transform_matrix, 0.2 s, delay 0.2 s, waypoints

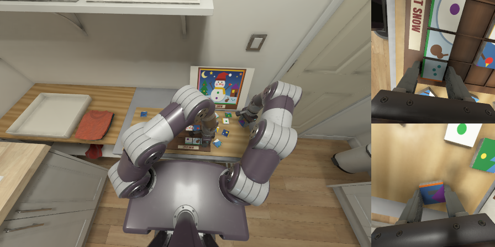R 479 -375 32, -1 0 -100, 90 43 -1, 44. L 322 -100 40, 0 0 -100, 100 -1 0, 53. Base. Camera 11 1 774, 51 3 -86, 5 -100 0
right matrix: -0.426 0.905 -0.009 0.479 0.905 0.426 -0.001 -0.375 0.003 -0.009 -1.000 0.032; gripper: 0.044
left matrix: 0.009 1.000 -0.004 0.322 1.000 -0.009 0.002 -0.100 0.002 -0.004 -1.000 0.040; gripper: 0.053
base: 0.000 0.000 0.000

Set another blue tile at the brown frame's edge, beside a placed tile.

right matrix: -0.633 0.774 -0.009 0.478 0.774 0.633 -0.001 -0.345 0.005 -0.008 -1.000 0.062; gripper: 0.036
left matrix: -0.139 0.990 -0.005 0.320 0.990 0.139 0.003 -0.070 0.003 -0.005 -1.000 0.060
